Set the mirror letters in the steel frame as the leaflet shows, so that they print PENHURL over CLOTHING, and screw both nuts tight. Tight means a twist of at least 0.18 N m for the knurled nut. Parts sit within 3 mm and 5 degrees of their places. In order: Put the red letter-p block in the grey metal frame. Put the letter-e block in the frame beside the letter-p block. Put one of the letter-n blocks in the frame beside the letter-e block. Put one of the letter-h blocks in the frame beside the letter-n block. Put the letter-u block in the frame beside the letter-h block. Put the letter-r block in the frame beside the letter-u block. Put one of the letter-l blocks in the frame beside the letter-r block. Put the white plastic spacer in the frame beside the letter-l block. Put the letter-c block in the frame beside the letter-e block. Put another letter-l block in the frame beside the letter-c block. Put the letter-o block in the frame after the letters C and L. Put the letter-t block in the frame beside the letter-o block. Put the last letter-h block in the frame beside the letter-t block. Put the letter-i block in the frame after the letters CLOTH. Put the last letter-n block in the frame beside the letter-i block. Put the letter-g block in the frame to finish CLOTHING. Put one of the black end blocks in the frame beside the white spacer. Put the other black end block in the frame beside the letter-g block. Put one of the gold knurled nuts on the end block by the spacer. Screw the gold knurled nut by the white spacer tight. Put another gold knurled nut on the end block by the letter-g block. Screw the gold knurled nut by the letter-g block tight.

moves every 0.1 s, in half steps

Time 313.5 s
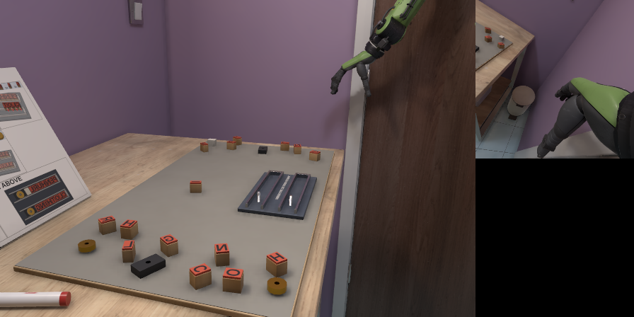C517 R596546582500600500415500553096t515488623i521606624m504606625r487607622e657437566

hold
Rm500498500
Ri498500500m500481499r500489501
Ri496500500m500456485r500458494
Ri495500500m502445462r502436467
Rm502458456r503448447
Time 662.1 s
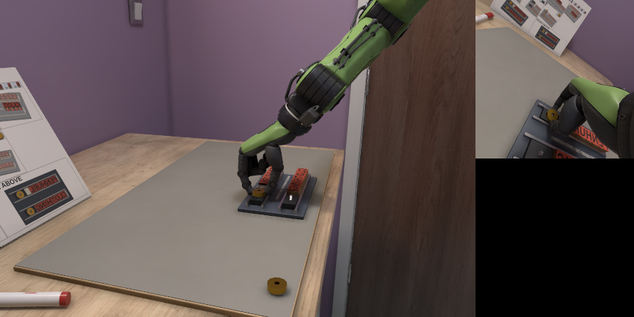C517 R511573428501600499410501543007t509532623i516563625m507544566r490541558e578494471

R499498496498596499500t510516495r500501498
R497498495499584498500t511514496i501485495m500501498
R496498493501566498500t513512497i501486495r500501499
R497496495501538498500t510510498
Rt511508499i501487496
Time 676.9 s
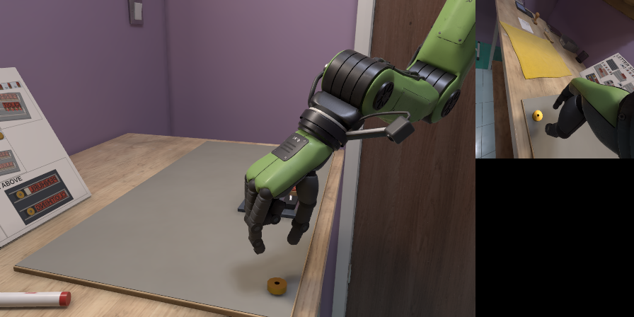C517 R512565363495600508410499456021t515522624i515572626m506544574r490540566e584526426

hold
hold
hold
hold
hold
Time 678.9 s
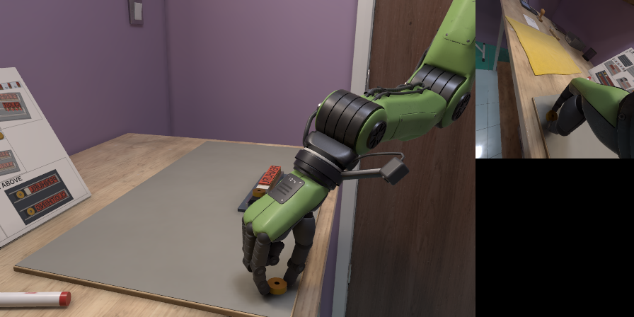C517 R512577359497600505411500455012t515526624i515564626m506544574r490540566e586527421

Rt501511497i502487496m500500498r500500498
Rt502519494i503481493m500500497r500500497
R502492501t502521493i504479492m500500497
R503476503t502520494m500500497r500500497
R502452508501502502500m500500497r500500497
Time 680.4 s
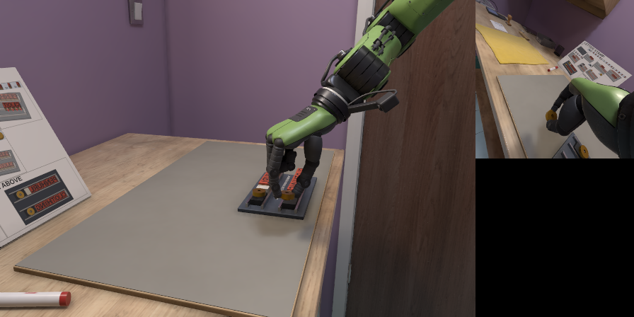C517 R520561398487599495405487472009t515529624i517562626m507545563r490542556e582501471

R517500589510512491500
R517506587511510489500
R516512585511504489500
R517522572511498487500
R515530558509494487500
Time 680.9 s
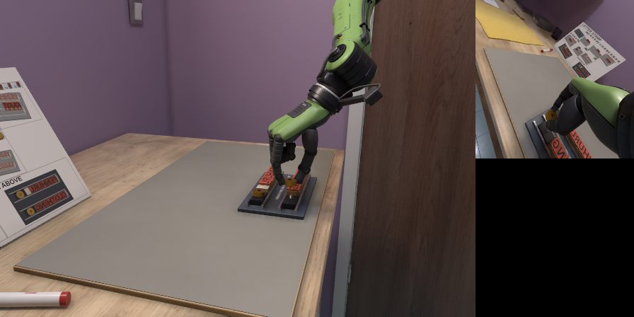C517 R524564419497600504403498474010t516529624i517562626m507545563r489542556e569474481

R512530536504492493500
R507524517503492497500
R503516505502494499500
R501508502500496500500
hold
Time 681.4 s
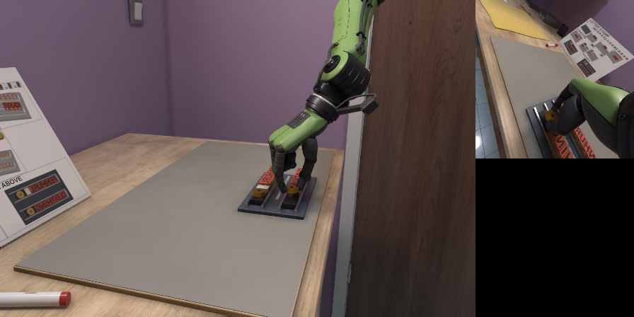C517 R525569422499600506405501469010t516529624i517562626m507545563r489542556e570475482

hold
hold
R502500499
Rt504520494r500501500
hold
hold
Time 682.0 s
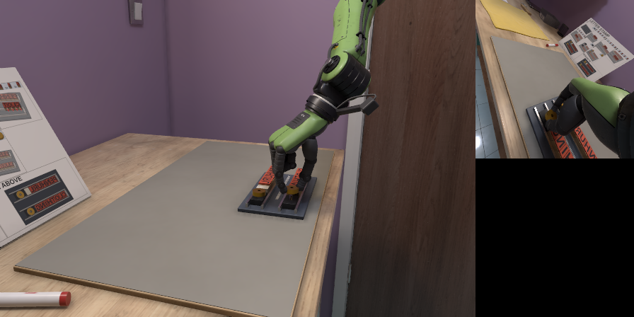C517 R525569422499600506405501469010t517529624i517562626m507545563r489543556e571475482

hold
hold
hold
R499500498501504502500
R499502498501506502500
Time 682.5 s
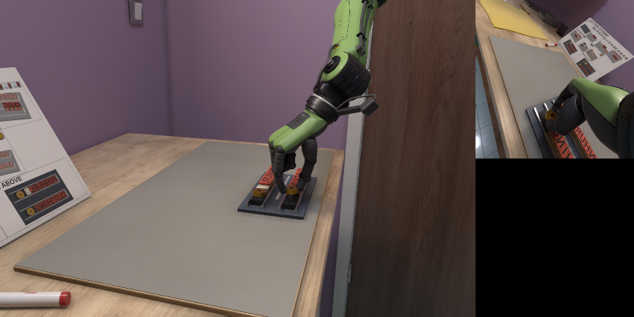C517 R525569422498600506404500471010t517529624i517562626m507545563r489543556e571475482

R500504500
R500508500500500500500
R500510500500498500500
R502510499500496500500
R499506498
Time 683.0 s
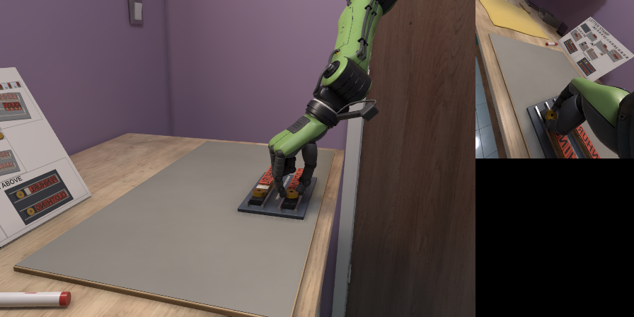C517 R525571423498600506405500470010t517529624i517562626m507545563r489543556e574479482

R499504498
hold
hold
R503500497491530498500t503524491i502477491
R505500497485560498500t504532487i504470486
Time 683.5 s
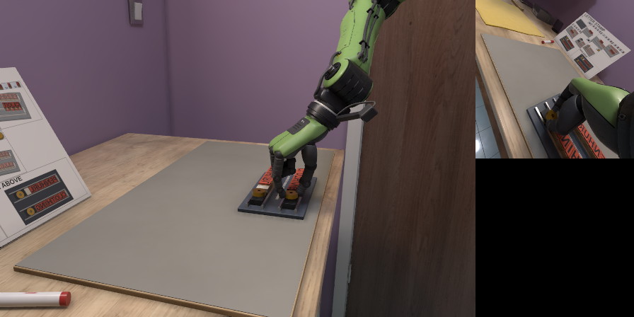C517 R525572422499600502401500483009t516529624i515562626m507545563r489543556e576481482

R503500497488582501500t505533486i506469485
R503498497496592501500i507467485
R503498495500598500500
R501498496501598498500
R501498496499592498500
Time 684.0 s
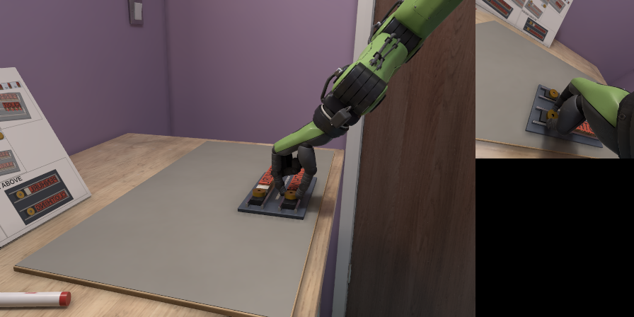C517 R525572422500600500420500560008t516531624i515563626m507545563r489543556e586504470

R501498496500580500500t504524491i505473489
R501498496500556500500t501508498i501490498
R501500498500532500500t500499500i500501500
R499504498500508500500t500498500i500502500
R499508498499488498500t501496500i500502499
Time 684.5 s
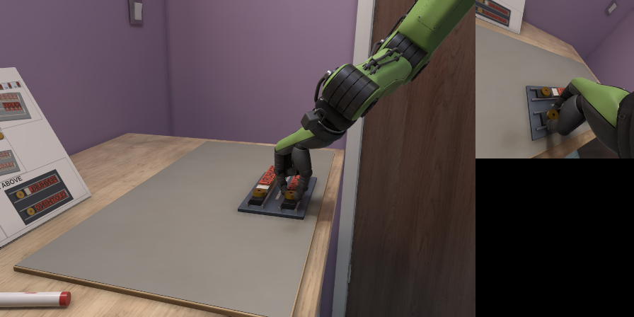C517 R525572422499600500443500582012t516529624i515567626m507545563r489543556e585513459

R500506500499460498500t501495500i500502499
R500504500499434498500t500495500i500505499m500498503r500498504
R502500499500416500500m500497505r500499505
R502500499501406502500t499499501i500502500m500499509r500499505
R502500499499402502500i500499500m500500506r501499505
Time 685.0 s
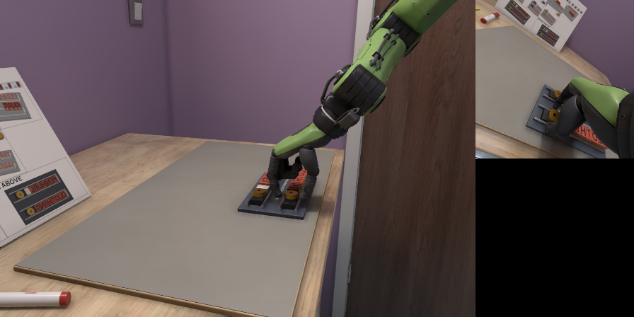C517 R525573422500600500405500530018t516524624i515571625m507543570r489542561e586501473

R501502498498404501500m500501506r501499505
R501500498500410500500m500500502r500499504
R500500500501420498500t499505500i500495500m499501502
R500500500502444499500t499506500i500495500
R500500500502470499500t500505500i500494500
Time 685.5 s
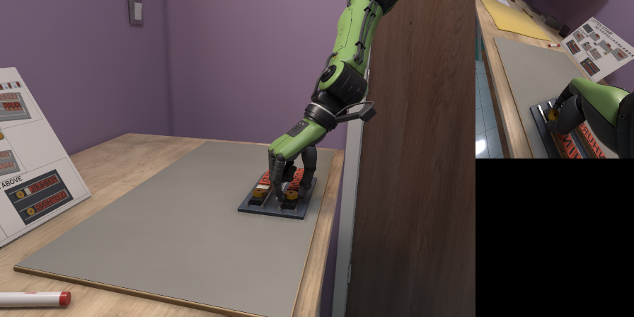C517 R525573422500600501406500466012t515528625i515567626m506543574r490540566e575479482

R500498500500494500500t501507498i501493498
R500498500498514501500t501510497i501490497m500500497r500500497
R500500500496542501500t501507498i501495498
R500500500496566501500t501508498i501493498m500500497
R500498500498584501500t501511497i501491498m500500497r500500497
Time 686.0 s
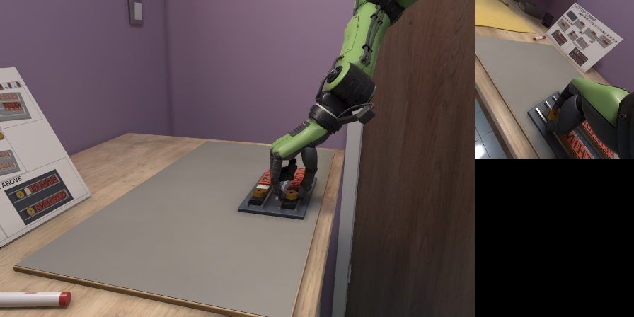C517 R525573422500600499400500496010t515529624i516565625m506544571r490540563e579485481

R499498498500594500500t501513497i501489498m500500497
R499498498501598498500t501514497i501488497m500500497r500500497
R500498500501596498500m500500497r500501497
R500498500501590498500t502511497i502489497m500500497
R501498502502578499500t502508498i502491498m500500497r500501497
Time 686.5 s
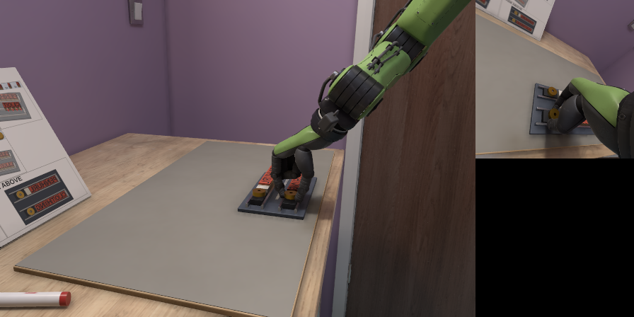C517 R525573422500600499430501571008t514531624i515566626m506544566r490541558e586508465

R501498502502556499500t502505498i501493498r500501498
R501498502502532501500t501503499i500494498m500501499r500501499
R501498502501514502500t501502500i500496499m500500501r500500502
Ri500494499m500500503
Rt502507498i501491498m500500502
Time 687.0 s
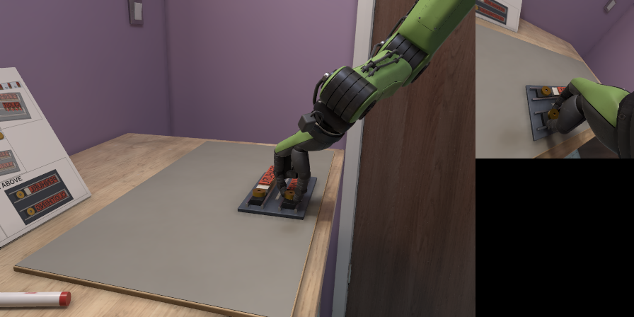C517 R525573422499600499447500585010t515529625i515566626m506544566r490542559e585513458

R502500499t501507498i500492498m500501500
Rt501505498i500494498m500500499
Rt501502499i500496499m500500501
R502500499500496500500t500501500i500498500m500500501
R502498501500488500500t500501500i500499500
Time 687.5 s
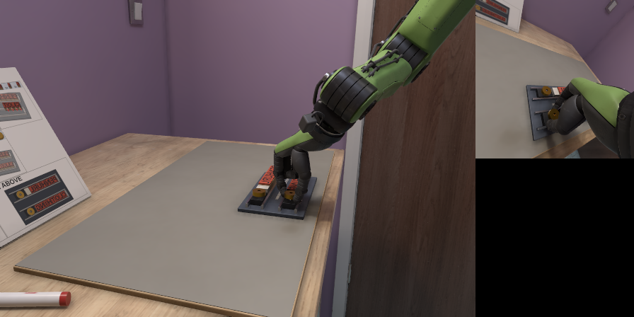C517 R525573422500600499445500583011t515529624i515566626m506544566r490542559e585513459

R502498501499472498500t500499500i500501500
R501500502499448498500t500498500i500503500
R500500500500426500500t500496500i500504500
R500500500501412502500t500496500
R502500499501406502500m500500499
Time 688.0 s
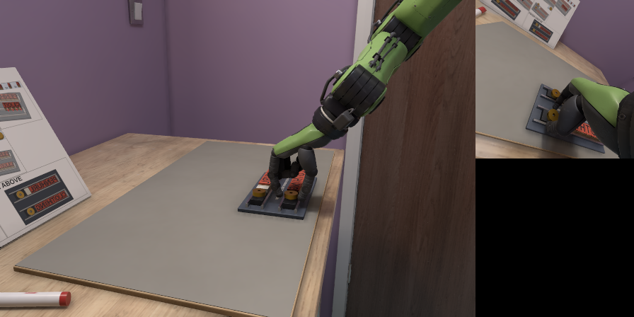C517 R525573422500600500408500540017t515525624i515570626m506544567r490542559e586503471

R501500498499402502500t500498500m500500502r500499503
R501500498498406501500m500501503r500499505
R502500499501412498500i500499500m500499506r500499505
R500500500501430498500t500505500i500493500m500499506r500499505
R500500500502454499500m500499505
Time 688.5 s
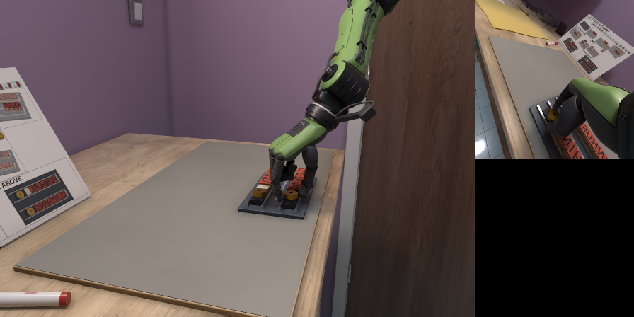C517 R525573422500600501405501468014t515526624i515568626m506543573r490540565e575480482

Rt500505500
R502500499500502500500t501504499i501494498m500500501r501500500
R502500499498526501500t501508498i502490497m500500497r500500497
R500500500496552501500t500506498i501491497
R500500500496574501500t500508498i501489497m500500497r500500497
